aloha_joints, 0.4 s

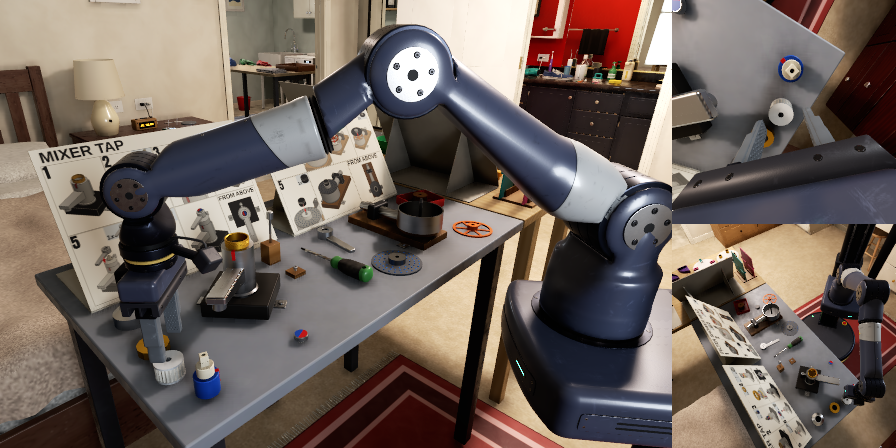R joints -12 65 43 0 73 6, 673 136 871, 0 0 -100, -10 99 0, 55. Torso joints 480. Base. Camera 384 622 1271, 10 -91 -40, -99 -11 1
[-0.217, 1.126, 0.750, 0.004, 1.268, 0.111, 0.50, 0.480, 0.000, 0.000, 0.000]

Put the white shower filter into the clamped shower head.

[-0.215, 1.129, 0.754, 0.004, 1.258, 0.109, 0.50, 0.480, 0.000, 0.000, 0.000]
